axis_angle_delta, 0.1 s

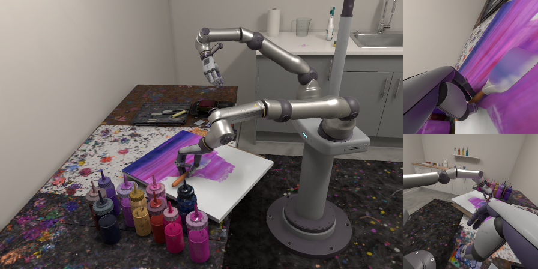R 543 -119 222, -42 22 -88, 35 93 7, 50, tips 16 19 137, 26 85 138, 5 85 138, -11 30 88. L 782 389 57, 32 21 -93, -75 65 -11, 10, tips 16 -38 136, 24 -64 137, 6 -64 137, -11 -29 83. Camera 809 1423 845, -8 -86 -51, -99 13 -6

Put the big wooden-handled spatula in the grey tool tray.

right gripper: 5.0; thumb: 0.0 0.0 0.0; index: 0.0 0.0 0.0; middle: 0.0 0.0 0.0; ring: 0.0 0.0 0.0
left position: 0.0 -0.1 0.3; gripper: 0.0; thumb: 0.2 -1.1 -0.3; index: 0.0 0.5 -0.1; middle: 0.0 0.7 -0.2; ring: 0.0 0.1 -0.5
